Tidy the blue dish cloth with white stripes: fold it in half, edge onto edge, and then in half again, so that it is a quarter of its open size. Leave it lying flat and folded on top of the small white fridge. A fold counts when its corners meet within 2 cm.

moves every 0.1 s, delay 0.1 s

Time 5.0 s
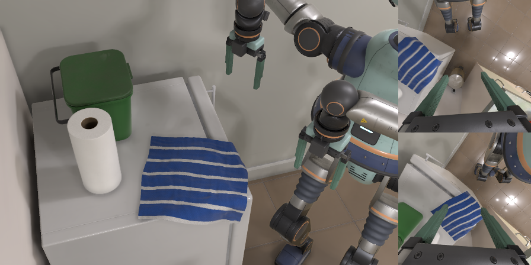C548 R530713493500600500578500437080e531666563 L567712412500600500578499437080e632666387

hold
R498504497500502500500 L498503503499502502500
R495511492500506500500 L496508507498504504500
R489520483500512500500 L493515513496507508500
R484529475500518500500 L489522518495510511500
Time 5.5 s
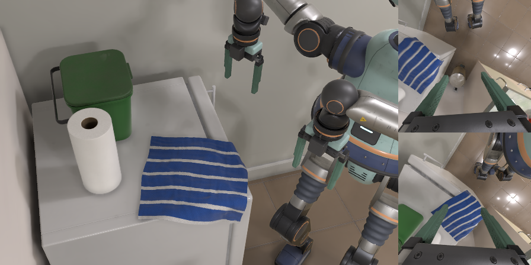C548 R528717491500600500573500432080e531665562 L566715414496600497575501434080e633667387

R481537470500523500500 L486528522493513514500
R478541466499526500500 L484531527492515516500
R476543464499527500500 L483533531492517518500
R476543464499526500500 L482533531492517518500
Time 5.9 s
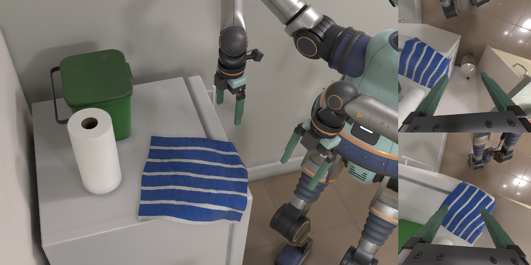C548 R520731479500600501550500413080e526656548 L561726423477597490562507422080e632670386

R476544464499527500500 L483534532491518519500e487511505
R476543464499527501500e483507448 L483533532491518519500
R479542468499523501500e484516455 L483534534492518519500
R484537476499517500500e488518466 L483532532492517518500
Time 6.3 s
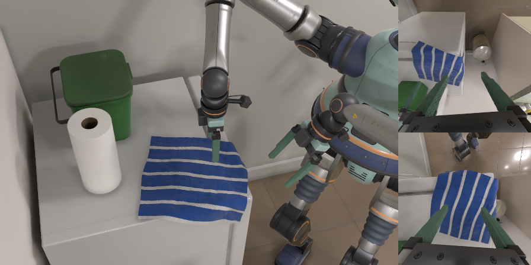C548 R509752461500600501508501400080e518655524 L552743438445583488533508406080e626676388

R490534486499511500500e491516475 L485528530492515516500
R496532494 L488524527493514515500
R500529498 L490519522495511512500
R500524500 L493514516496508509500
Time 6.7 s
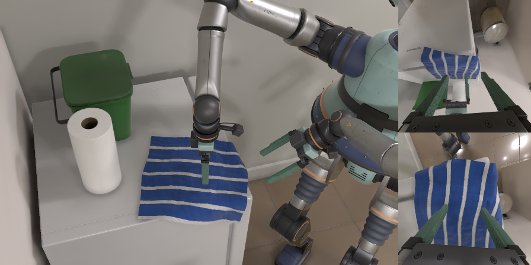C548 R506767456500600501495501400080e514662512 L546755450426567494510503401080e618687393

R500515500 L495507508497504506500
R500506500
R500501500500501500500 L500500500
hold
